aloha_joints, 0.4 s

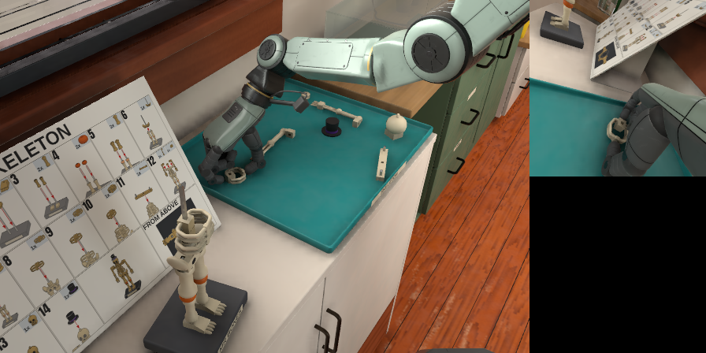R joints 12 27 48 39 -69 -82, 639 10 4, -6 4 -100, 52 85 0, 29, tips 22 23 129, 22 90 130, 8 53 89, -13 48 80. Torso joints 748. Camera 165 718 694, 38 -68 -63, -87 -49 0
[0.214, 0.472, 0.830, 0.679, -1.210, -1.429, 0.25, 0.022, 0.023, 0.129, 0.022, 0.090, 0.130, 0.008, 0.053, 0.089, -0.013, 0.048, 0.080, 0.748]

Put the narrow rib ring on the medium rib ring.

[0.214, 0.471, 0.832, 0.679, -1.210, -1.428, 0.18, 0.022, 0.029, 0.129, 0.022, 0.082, 0.130, 0.008, 0.053, 0.089, -0.013, 0.048, 0.080, 0.748]
